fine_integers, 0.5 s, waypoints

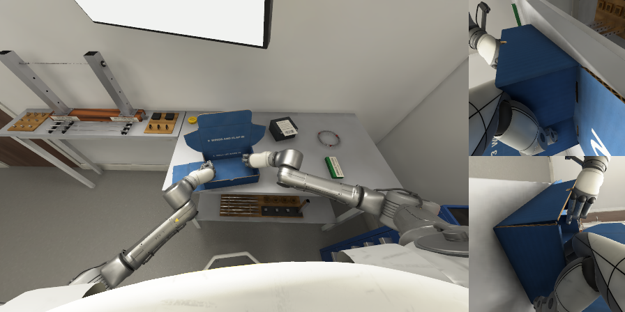R 592 -153 820, 70 2 -71, -3 100 -1, 26, tips 15 29 134, 24 70 135, 6 72 135, -11 73 131. L 583 79 827, 92 6 -39, -6 100 1, 0, tips 17 -43 133, 18 -55 135, 7 -48 68, -11 -47 60. Base. Head -6 53. Camera 124 -10 1489, 60 -6 -80, -11 -99 0
59226,-15304,82012,-416,23656,62,2614,1505,2888,13355,2443,7041,13470,645,7204,13472,-1144,7300,13123,58263,7857,82728,-529,19696,508,0,1739,-4315,13338,1810,-5531,13538,705,-4830,6793,-1115,-4694,6047,0,0,0,-1089,9234

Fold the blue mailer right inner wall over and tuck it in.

58545,-14439,89386,274,26970,175,4192,1388,2041,13363,2504,8065,13527,646,8101,13481,-1144,8176,13157,58629,7976,82076,-495,18815,399,0,2241,-8020,11326,2604,-1734,11223,703,-4749,6837,-1113,-4633,6050,15,-7,0,-1094,9233
